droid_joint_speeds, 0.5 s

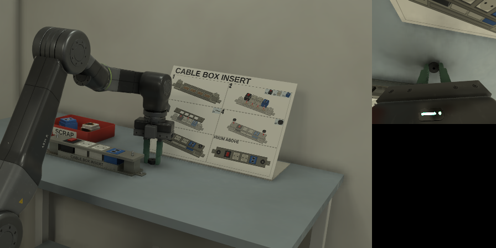R joints -41 40 60 0 79 -13, 544 338 864, 0 0 -100, 81 -59 0, 24. Torso joints 263. Base. Camera 30 -1039 1352, 40 89 -24, 92 -39 8

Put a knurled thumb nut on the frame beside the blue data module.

[0.00, -0.01, -0.04, 0.00, 0.05, -0.03, 1.00, 0.000, 0.000, 0.000, 0.000]
